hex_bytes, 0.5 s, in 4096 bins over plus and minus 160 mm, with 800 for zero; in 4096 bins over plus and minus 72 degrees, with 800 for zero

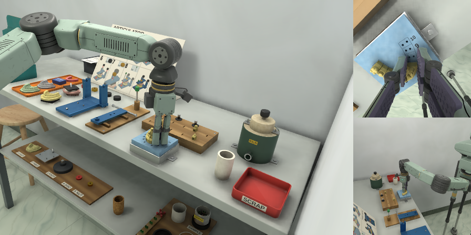R -10 399 689, 1 100 1, 30 1 -95, 14. Base. Camera 461, 5 43 90, 99 -10 0

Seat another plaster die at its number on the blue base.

8017FD81A800800800C7A800800800
